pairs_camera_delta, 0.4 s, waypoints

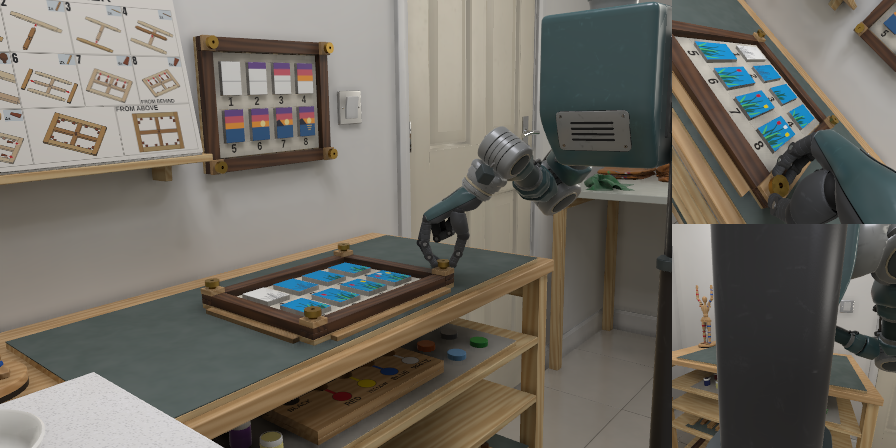R 199 66 1150, 4 98 19, -93 -4 37, 17, tips 16 30 124, 25 63 125, 6 63 125, -10 43 56, -22 42 51. Base. Camera 357, -4 -98 -19

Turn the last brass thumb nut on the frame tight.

position x=+0 y=+0 z=+0 rotation rx=-0.8 ry=-26.5 rz=-5.3 grip=+2 thumb thumb_x=+0 thumb_y=-1 thumb_z=+0 index index_x=+0 index_y=+1 index_z=+0 middle middle_x=+0 middle_y=+1 middle_z=+0 ring ring_x=+0 ring_y=+0 ring_z=+0 little little_x=+1 little_y=+0 little_z=+0 | base forward=+0 left=+0 turn_left=+0.0
